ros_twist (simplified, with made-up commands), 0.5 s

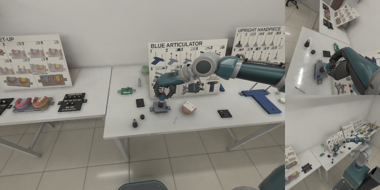R 467 -140 115, 2 5 -100, 47 88 5, 22, tips 15 28 124, 23 66 125, 6 65 125, -10 40 61, -21 40 55. Base. Head -6 49. Camera 131 -12 517, 65 -6 -75, -10 -100 0

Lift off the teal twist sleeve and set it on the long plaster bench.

twist: {linear: {x: 0.000, y: 0.000, z: 0.089}, angular: {x: 0.00, y: 0.00, z: 0.00}}
gripper: {position: 0.007}
thumb: {thumb_x: 0.000, thumb_y: 0.000, thumb_z: 0.000}
index: {index_x: 0.000, index_y: 0.000, index_z: 0.000}
middle: {middle_x: 0.000, middle_y: 0.000, middle_z: 0.000}
ring: {ring_x: 0.000, ring_y: 0.002, ring_z: -0.007}
little: {little_x: -0.001, little_y: 0.001, little_z: -0.005}
cmd_vel: {linear: {x: 0.000, y: 0.000}, angular: {z: 0.000}}
head: {pan: 0.00, tilt: 0.00}
